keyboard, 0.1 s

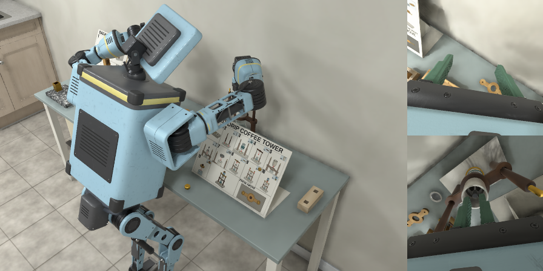R 159 978 1515, 1 100 0, 47 -1 -88, 16. L -295 851 1845, 24 72 65, 94 0 -34, 80. Base. Camera 1207, -2 61 79, 100 3 0

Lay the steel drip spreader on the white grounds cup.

R> d5 r18 s5 i1 l2 z3 L> d15 f12 s11 e3
